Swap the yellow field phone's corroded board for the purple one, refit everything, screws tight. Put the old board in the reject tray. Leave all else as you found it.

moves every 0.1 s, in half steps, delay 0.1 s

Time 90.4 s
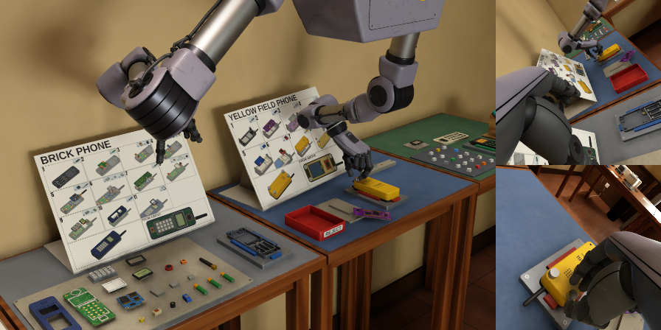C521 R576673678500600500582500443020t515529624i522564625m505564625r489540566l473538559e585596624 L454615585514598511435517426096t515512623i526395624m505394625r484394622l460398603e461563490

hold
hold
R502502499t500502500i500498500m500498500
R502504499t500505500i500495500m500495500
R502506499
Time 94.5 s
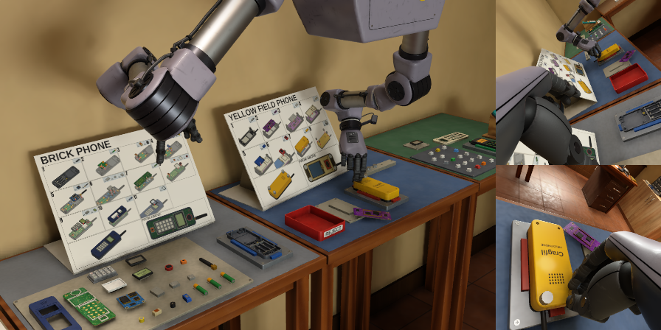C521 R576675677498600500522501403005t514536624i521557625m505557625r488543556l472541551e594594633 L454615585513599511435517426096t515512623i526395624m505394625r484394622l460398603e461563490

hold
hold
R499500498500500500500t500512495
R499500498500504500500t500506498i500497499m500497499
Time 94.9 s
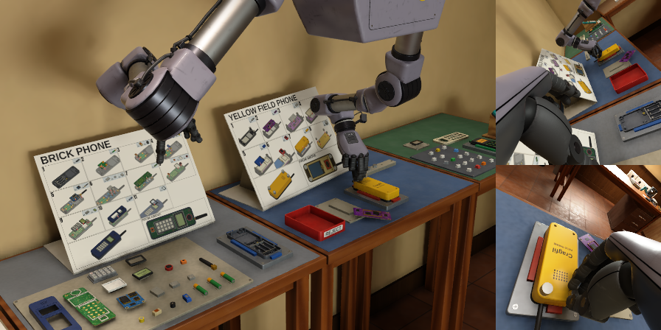C521 R576674677500600500531500405005t514536624i521557625m505557625r488543556l472541551e592594633 L454615585514598511435517426096t515512623i526395624m505394625r484394622l460398603e461563490

R499500498500516500500t500500501i500501500m500501500
R500498500500554500500t500499500
R500498500500592500500i500501500m500501500
R503498501500610500500t500500499i500501500m500501500
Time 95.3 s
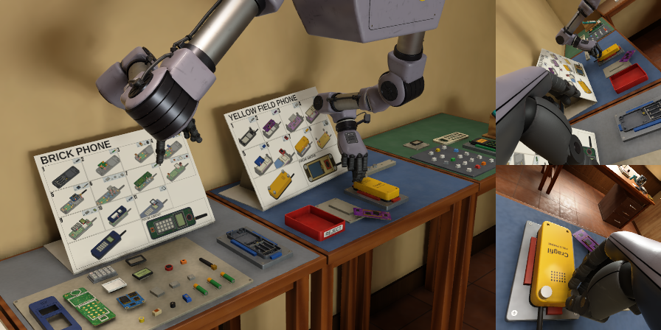C521 R576674677500600500513500401009t514534625i521558625m505558625r488543556l472541551e596594634 L454615585514599511435517426096t515512623i526395624m505394625r484394622l460398603e461563490

R500498500501616502500t500499500i500501500m500502500
R500496500501618502500t500495500i500505500m500505500r500499501l500500501
R500496500499616503500t501496500i501506500m500505500r500498505l500499504
R500498500500616504500r500497506l501497505
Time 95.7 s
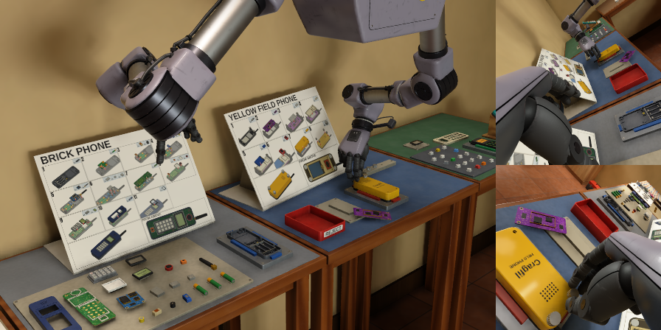C521 R576674677501600500426501432015t514532624i522562625m505562625r488543556l472541552e623591629 L454615585514598511435517426096t515512623i526395624m505394625r484394622l460398603e461563490

R500500500502614504500i500501500m500501500r500498507l501498506
R499500498501616502500r500499505
R497500499501614502500r500500504l500500503
R498500501503606501500
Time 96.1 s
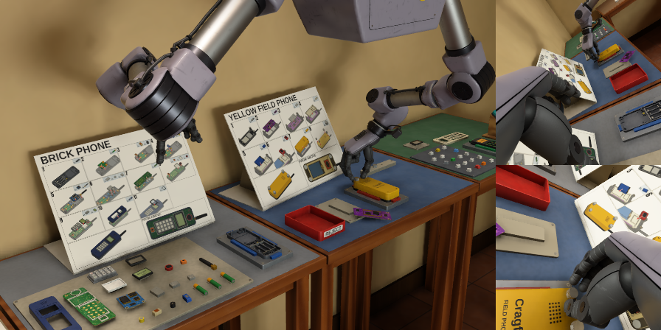C521 R576674677501600499400501501019t515530624i522564625m505564626r489540564l473538558e634589617 L454615585514598511435517426096t515512623i526395624m505394625r484394622l460398603e461563490

R498498501503600501500
R498498501504594500500
R496498500504590498500
R496500500502586499500
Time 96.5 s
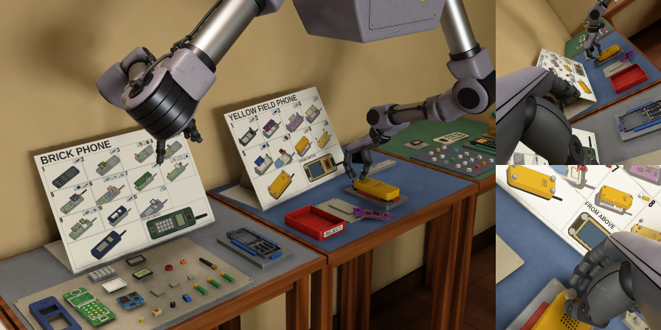C521 R576674677500600499428501569019t515530624i522564625m505564625r489540566l473538559e630590598 L454615585514598511435517426096t515512623i526395624m505394625r484394622l460398603e461563490

R496500502502586499500
R498500501504588498500
R498500501504592498500
R497500503502602499500
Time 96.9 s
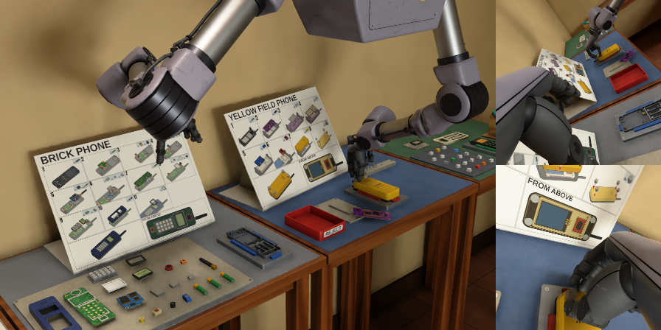C521 R576674677499600499494501600019t515530624i522564625m505564625r489540566l473538559e613594588 L454615585513599511435517426096t515512623i526395624m505394625r484394622l460398603e461563490

R497498503501610497500
R497498503501614497500
R499498503501616497500
R499498503499616498500
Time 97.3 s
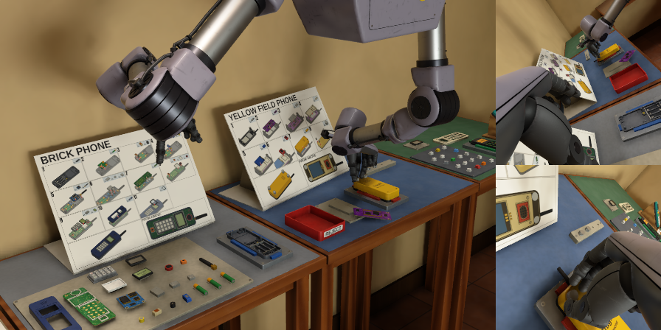C521 R576674677499600500560501580019t515530624i522564625m505564625r489540566l473538559e600596592 L454615585513599511435517426096t515512623i526395624m505394625r484394622l460398603e461563489

R499498503499616498500
R501498502499612498500
R501498502497614499500
R501498502497616499500
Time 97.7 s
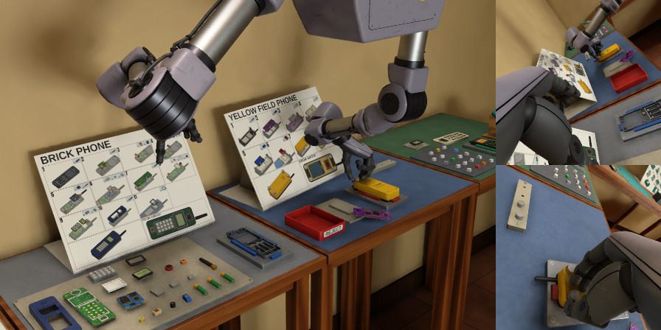C521 R576674678499600501600501496019t515530624i522564625m505564625r489540566l473538559e586597613 L454615585513599511435517426096t515512623i526395624m505394625r484394622l460398603e461563489

R501496502497600497500
R501496502497550497500
R500498500497514499500
R499500498498502501500
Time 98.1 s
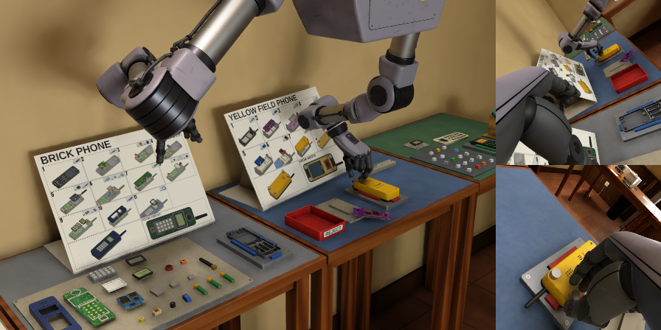C521 R576674678500600500582500443019t515530624i522564625m505564625r489540566l473538559e585596624 L454615585514598511435517426096t515512623i526395624m505394625r484394622l460398603e461563489

hold
Rt500502500i500497500m500497500
R502502499t500504500i500495500m500495500
Rt500504500i500495500m500495500
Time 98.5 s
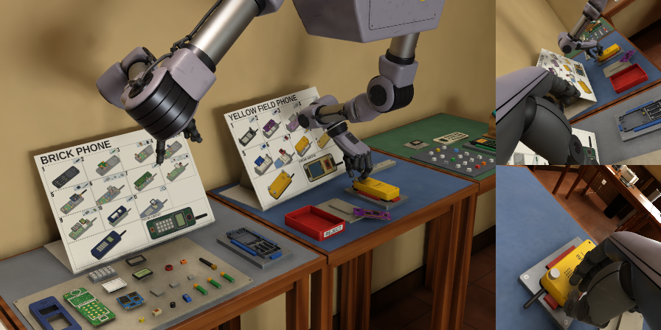C521 R576674678500600500582500443016t515531624i522563625m505562626r489540566l473538559e585596624 L454615585514599511435517426096t515512623i526395624m505394625r484394622l460398603e461563490

R502504499t500504500i499495500m500494500
Rt500504500i500495500m500494500
R501502497500496500500t500499500i499495500m500499500
R502500499500490500500i499494500m500500499
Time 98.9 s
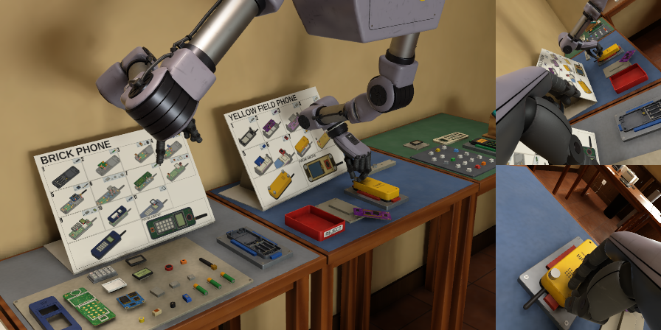C521 R576674678500600500582500443008t515534625i521557626m505557626r489540566l473538559e585596624 L454615585514599511435517426096t515512623i526395624m505394625r484394622l460398603e461563490

R500500500500488500500t500505498i500498499m500496498
R498500501500484500500t501511497i500498498m500494498r500500498l500500498
R497500499500474500500t501512497r500500497
R499500498500454500500t501510498i500497499l500500498
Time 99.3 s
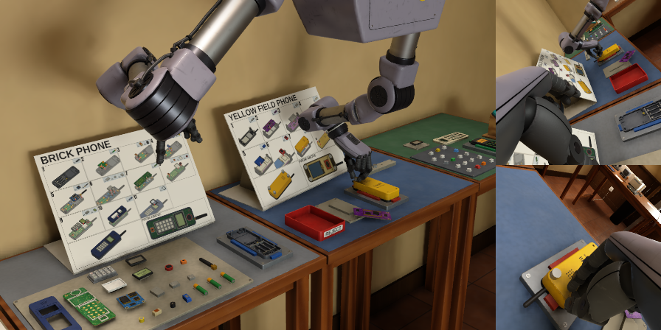C521 R576674678500600500587500451007t515534624i521555625m505556626r489540565l473538559e585596622 L454615585514598511435517426096t515512623i526395624m505394625r484394622l460398603e461563490

R500500500500422500500i500496499r500500497l500500498
R500500500500398500500t500510497i500495498m500494497r500500497l500500498
R500502500502390499500t499511496m500493497l500500498
R502502499503390501500r500500497l500500498
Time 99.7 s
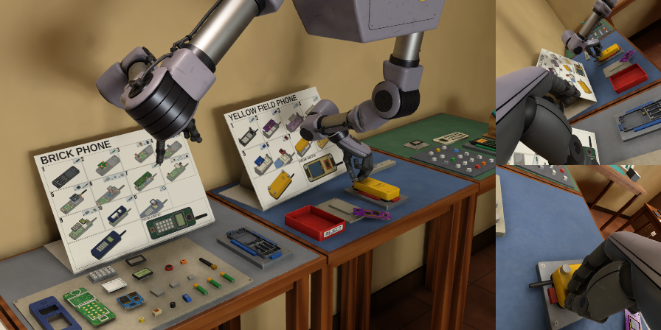C521 R576674678500600499599500512005t516535624i521555625m505556626r489540561l473538556e589597606 L454615585514599511435517426096t515512623i526395624m505394625r484394622l460398603e461563490

R502500499503388501500l500501498
R502500499502388499500r500501497l500501498
R502500499502388499500l500501498
R502500499501388502500
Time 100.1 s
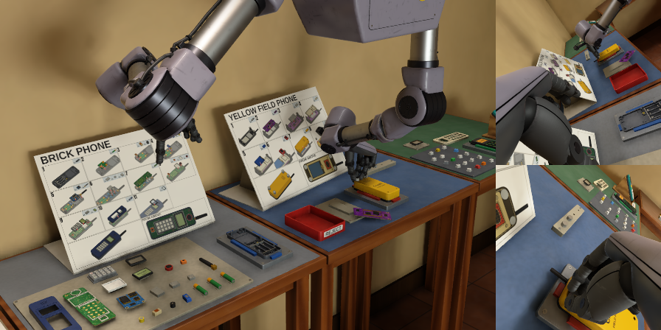C521 R576674678500600499566500575005t516535624i521554625m505556626r488541558l473539553e599596594 L454615585514599511435517426096t515512623i526395624m505394625r484394622l460398603e461563490

R502500499501388502500i500497499r500501499l500501498
R503500501503392501500
R503498501503404501500
R503498503501410502500
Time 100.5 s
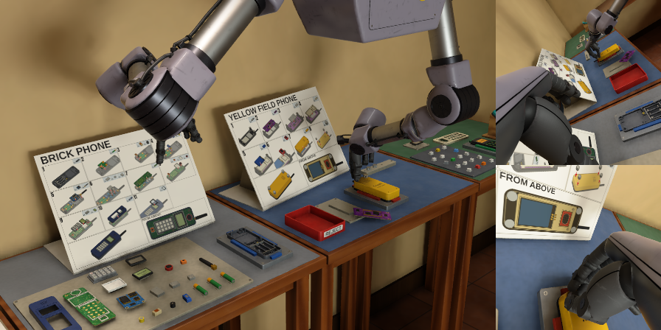C521 R575674677500600500481500598005t516535624i521555625m505556626r488542557l472540551e618593590 L454615585514598511435517426096t515512623i526395624m505394625r484394622l460398603e461563490

R503500503500416500500
R503500503500414500500
R503500503500410500500
R502498504499404503500t497512497i500496499r500501499
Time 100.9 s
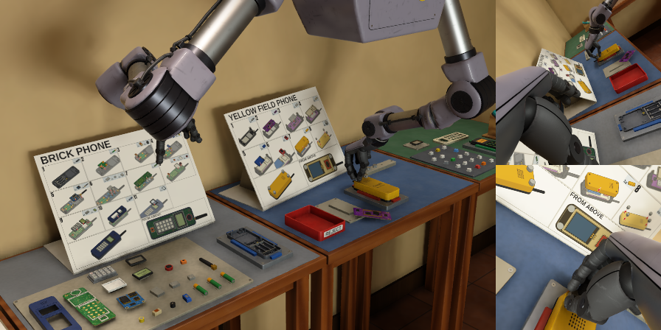C521 R576674677501600500426501567005t517535624i521555625m505555625r488542556l472540551e630590600 L454615585514599511435517426096t515512623i526395624m505394625r484394622l460398603e461563490

R502498504499398503500
R502498504498392501500
R500498504498390501500
R500500504498388501500
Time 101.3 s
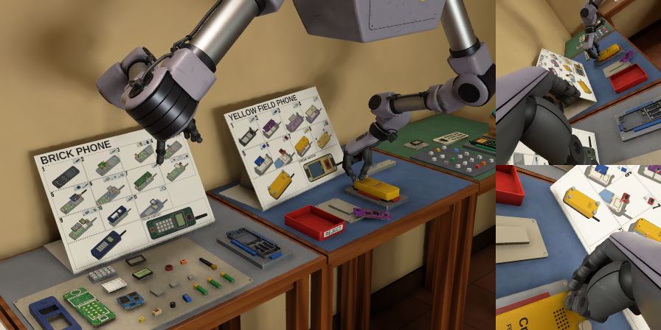C521 R576674677501600500400501496005t516536625i521556625m505556626r488543556l472540551e633589620 L454615585514599511435517426096t515512623i526395624m505394625r484394622l460398603e461563490

R500500504499388503500
R497500503498388501500
R497500503498386501500
R497500503497388499500
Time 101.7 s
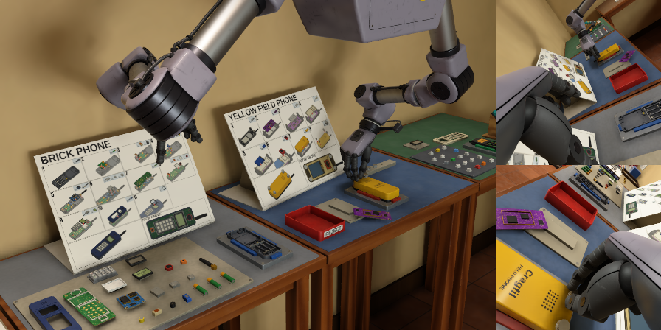C521 R577674677500600501436501423005t515536625i521556625m505556626r488543556l472540551e615592632 L454615585513599511435517426096t515512623i526395624m505394625r484394622l460398603e461563490

R496500502499390498500
R496500502499390498500
R496500500499398498500
R496500500499434498500
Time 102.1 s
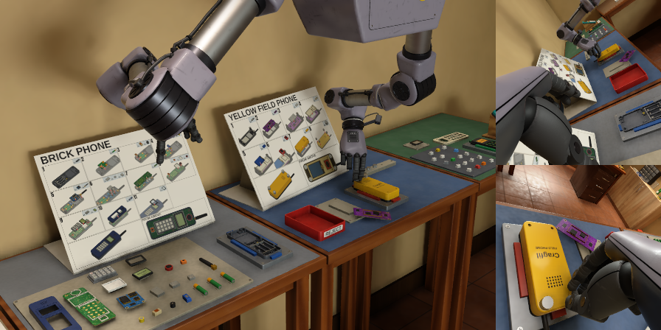C521 R577674677499600500512500401005t515536625i521556625m505557626r488543556l472540551e595594634 L454615585513599511435517426096t515512623i526395624m505394625r484394622l460398603e461563490

R496500500499474498500
hold
hold
R499500498500504500500t499508497i500496499m500494498
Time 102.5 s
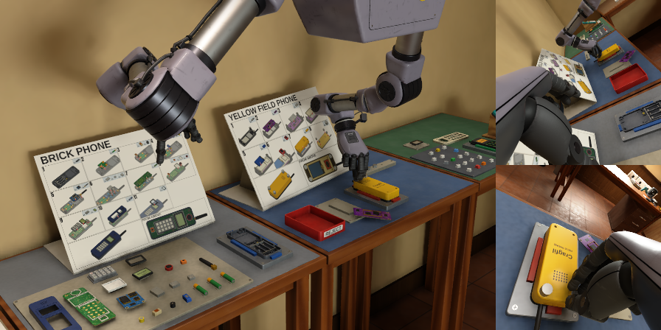C521 R576674677500600500531500405005t515536625i521556625m505557626r488543556l472540551e592594633 L454615585514599511435517426096t515512623i526395624m505394625r484394622l460398603e461563490

R500500500500516500500t499503499i500499499m500498499
R500500500500556500500t500499500i500501500m500501500
R500500500500594500500
R501498502501610502500t500499500i500501500m500501500
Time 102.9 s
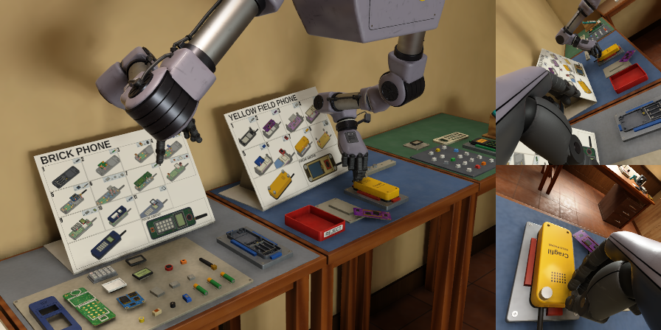C521 R576674677500600500503500400008t515534625i521557625m505558627r488543556l472540551e601594635 L454615585514598511435517426096t515512623i526395624m505394625r484394622l460398603e461563490

R498498501501614502500i500501500
R498498501499612503500t500497500i500503500m500502499
R498498501499616503500t500495500i501506500m500506499r500499503l500499502
R502498499501616502500i501506499m500505499r500498506l501498505
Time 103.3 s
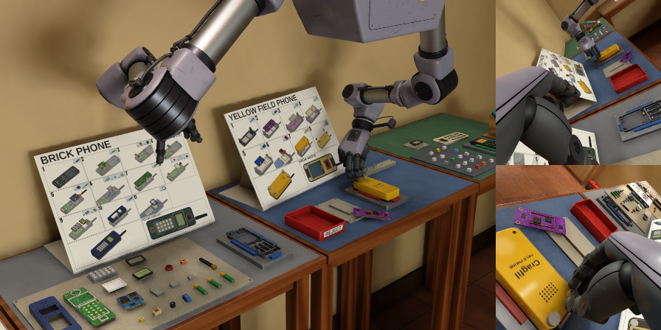C521 R576674677501600500435501424011t515534625i522559626m505559626r488543556l472540551e618592632 L454615585514598511435517426096t515512623i526395624m505394625r484394622l460398603e461563489

R502500499501614502500t500498500r500497507l501498506
R500500500501614502500i500501500r500498506l500499505
R500500500503614501500r500499505l500500504
R499500498503606501500
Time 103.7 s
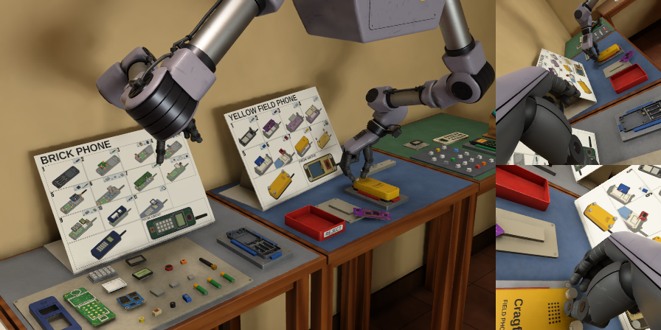C521 R576674677501600499401501511020t515530625i522565625m505564625r489540563l473538557e635588613 L454615585514598511435517426096t515512623i526395624m505394625r484394622l460398603e461563490

R497500499503600501500i500499500
R498498501504596500500
R497500499504590498500
R499500498502586499500
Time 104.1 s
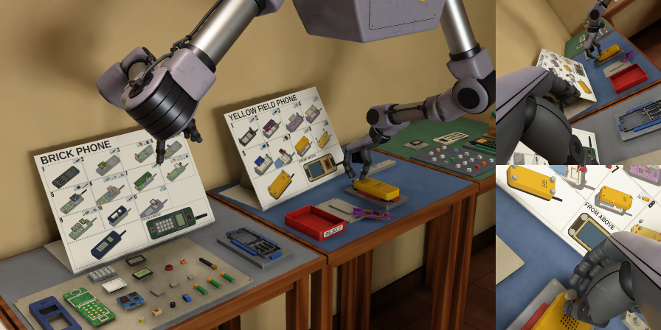C521 R576673677499600499434501575019t515530625i522564625m505564625r489540566l473538559e627591595 L454615585514599511435517426096t515512623i526395624m505394625r484394622l460398603e461563490

R496500502504586498500
R498500501503588497500
R496500502501592497500
R499500503501602497500
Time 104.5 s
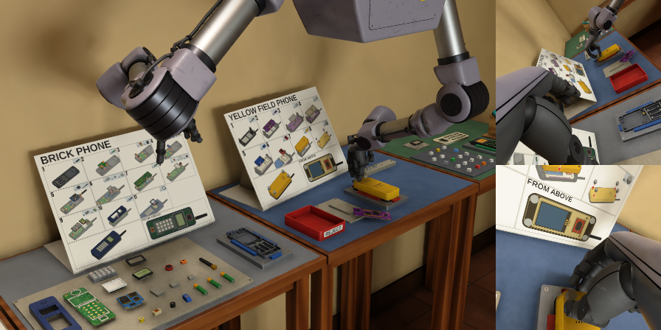C521 R576674677499600499485501599019t515530625i522564625m505564625r489540566l473538559e617593589 L454615585513599511435517426096t515512623i526395624m505394625r484394622l460398603e461563490

R499500503501610497500
R499498503501614497500
R499498503501614497500
R499498503501616497500
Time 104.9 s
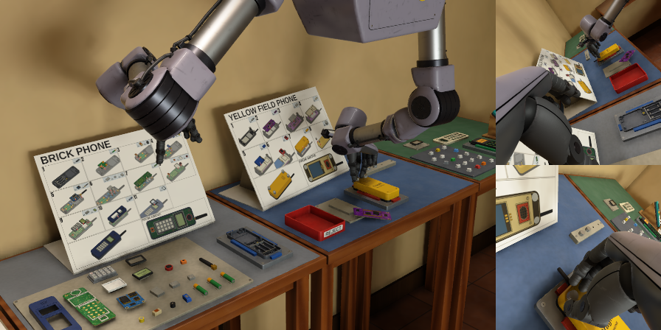C521 R576674678498600500568501573019t515530625i522564625m505564625r489540566l473538559e597597595 L454615585513599511435517426096t515512623i526395624m505394625r484394622l460398603e461563489

R500498500498616496500
R500498500497616497500
R501498502497616499500
R503498501497612499500
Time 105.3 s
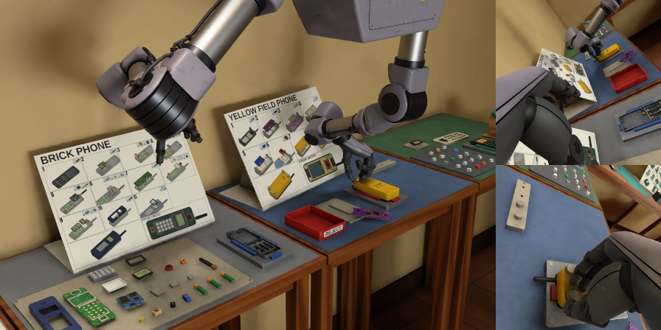C521 R576674678498600501600502495019t515530625i522564625m505564625r489540566l473538559e586597613 L454615585513599511435517426096t515512623i526395624m505394625r484394622l460398603e461563489

R503498501497598497500
R501496502497554497500
hold
hold
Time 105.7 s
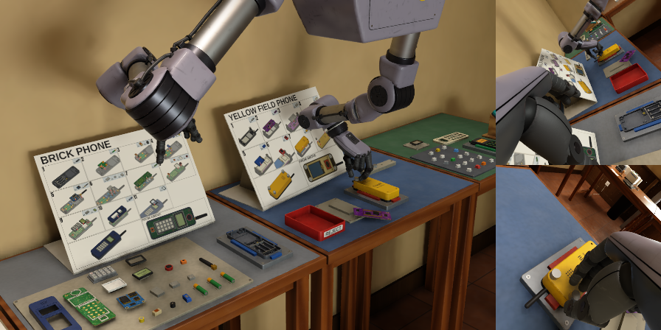C521 R576673678500600501582500443019t515530625i522564625m505564625r489540566l473538559e585596624 L454615585514598511435517426096t515512623i526395624m505394625r484394622l460398603e461563490

hold
R500502500t500504500i500497500m500497500
Rt500506500i500495500m500495500
R501504497t500506500m500495500
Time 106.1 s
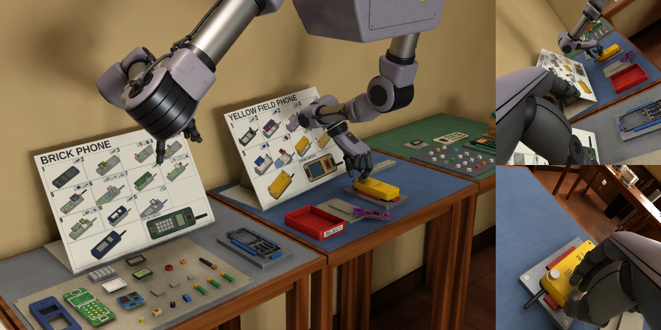C521 R576674678500600500582500443018t515530625i522563625m505564625r489540566l473538559e585596624 L454615585514599511435517426096t515512623i526395624m505394625r484394622l460398603e461563490

Rt500506500i500495500m500495500
R502502499500496500500t500501500i500495500m500495500
R502502499500492500500i500495500m500499500
R499502498500490500500
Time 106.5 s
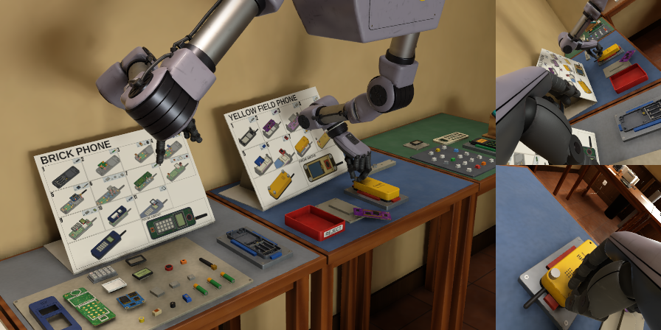C521 R576674678500600500584500445008t514534625i521557626m505558626r489540566l473538559e585596623 L454615585514599511435517426096t515512623i526395624m505394625r484394622l460398603e461563490

R499502498500486500500t501509498i500499499m500498499
R500500500500476500500t501514496i500497498m500495498r500500498l500500498
R500500500500462500500r500500497
R500500500500434500500t501513496i500495498m500494498l500500497
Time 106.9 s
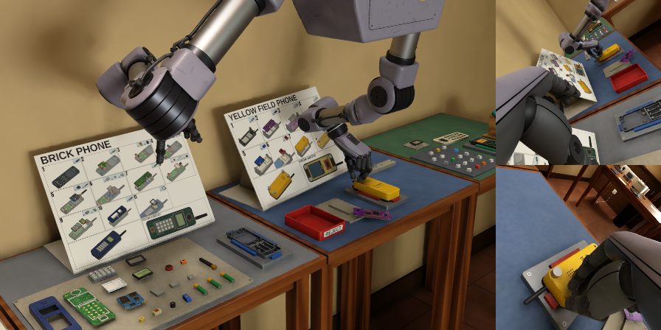C521 R576674678500600500589500455007t515535625i521557625m505558626r489540565l473538559e585596621 L454615585514599511435517426096t515512623i526395624m505394625r484394622l460398603e461563490

R502500499500406500500t501513496i500494498m500494497r500500497
R502500499500392500500r500500497l500500498
R502500499502390499500l500500498
R502500499502388499500t500514496r500500497l500500498
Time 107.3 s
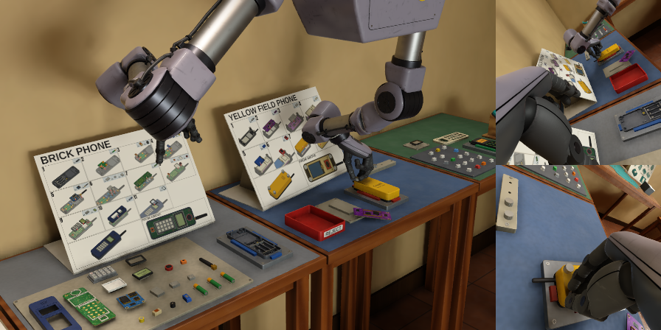C521 R576674678499600499599501516005t516536625i521556625m505557625r489540561l473538556e588597607 L454615585514599511435517426096t515512623i526395624m505394625r484394622l460398603e461563490

R502500499503386501500m500495498l500501498
R503500501503386501500r500501497l500501498
R503500501503386501500
R503498501501390502500t499514495l500501498
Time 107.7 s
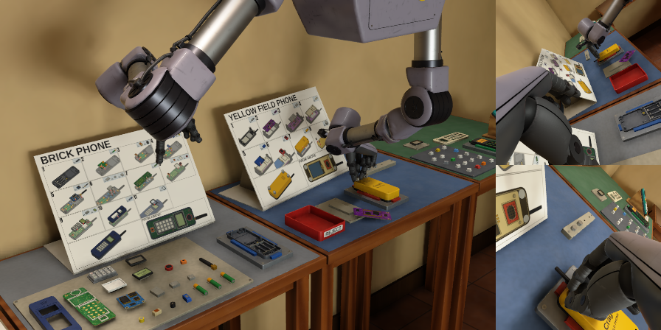C521 R575674677500600499545501589005t516536625i521556625m505557625r488541558l473539553e606595590 L454615585514599511435517426096t515512623i526395624m505394625r484394622l460398603e461563490

R503498503501392502500r500501499
R502498504503400501500
R502498504503408501500
R502498506501414502500r500501499l500501499
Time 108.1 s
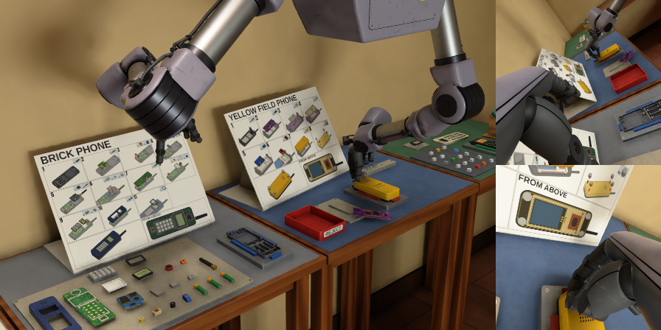C521 R576674677500600499469501595005t515536625i521556625m505557625r488542557l472540551e621592591 L454615585514598511435517426096t515512623i526395624m505394625r484394622l460398603e461563490

R502498506501416502500
R502498506501412502500
R500498504500408500500
R498498505500400500500
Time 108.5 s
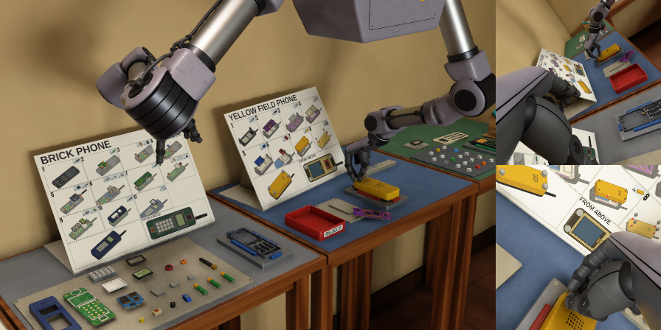C521 R576674677501600500423500564005t515536625i521556625m505557625r488542556l472541551e630590599 L454615585514599511435517426096t515512623i526395624m505394625r484394622l460398603e461563490

R498498505499392503500
R498498505497390503500
R498498505499388503500
R497498503499390503500
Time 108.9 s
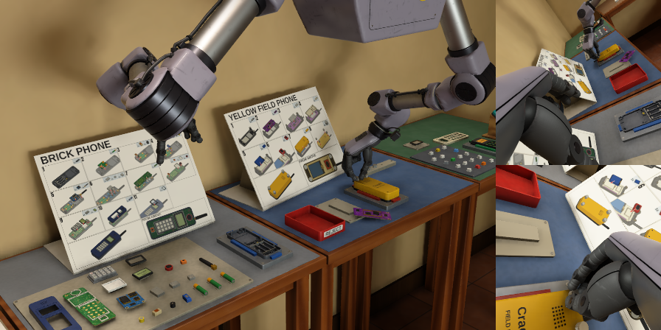C521 R576674677501600500400501491005t515536625i521556625m505557625r488543556l472541551e633589619 L454615585514598511435517426096t515512623i526395624m505394625r484394622l460398603e461563490

R497498503498386501500
R495498504497390499500
R494498502497390499500t498513496
R496500502498390501500
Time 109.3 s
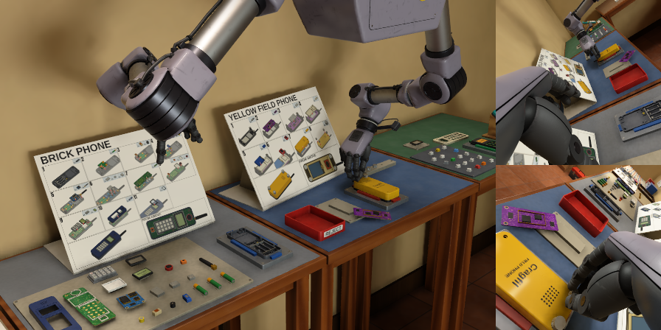C521 R577674677500600501447501415005t515537625i521556625m505557625r488543556l472541551e611593634 L454615585513599511435517426096t515512623i526395624m505394625r484394622l460398603e461563490

R496500502499388498500
R496500502499388498500
R496500500499422498500
R497498497499466498500
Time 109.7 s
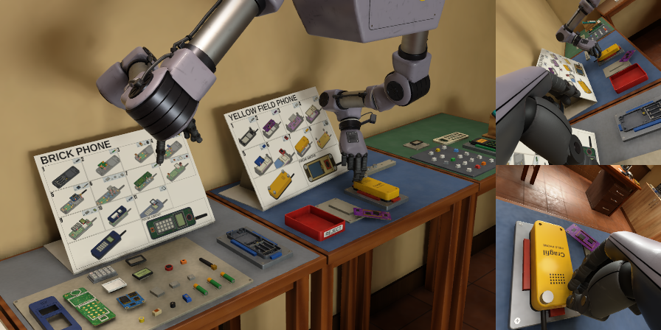C521 R577674678499600500517501402005t514537625i521556625m505558626r488543556l472541551e596594634 L454615585513599511435517426096t515512623i526395624m505394625r484394622l460398603e461563490

hold
hold
R499500498499506498500t500512496i500496499
R500500500500518500500t500505499i500498500m500497499
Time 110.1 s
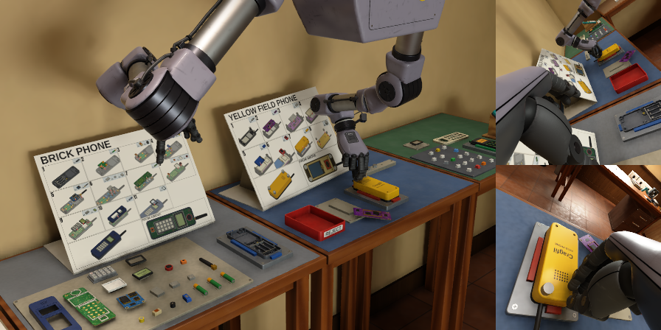C521 R576674677499600500532500405005t514537625i521556625m505558626r488543556l472541551e592594633 L454615585514599511435517426096t515512623i526395624m505394625r484394622l460398603e461563490

R500500500500554500500t500499500i500501500m500501500
R500500500500592500500
R501500502500612500500
R498498501501614502500t500499500i500501500m500501500
